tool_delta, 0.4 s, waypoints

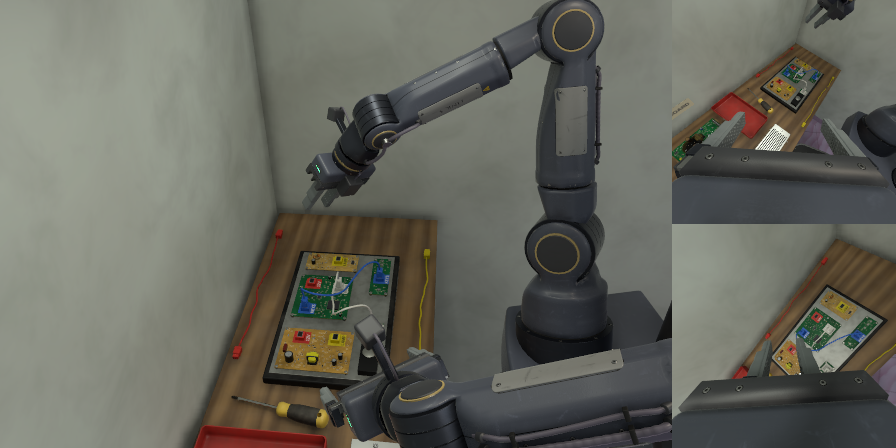R -70 657 932, -50 84 23, 77 30 57, 34. L 11 612 485, -23 61 76, 92 -13 38, 110. Base. Camera 1778, -3 61 79, 100 5 0

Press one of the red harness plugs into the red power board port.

R499432587490483550500 L500500500500500500500 B500500500
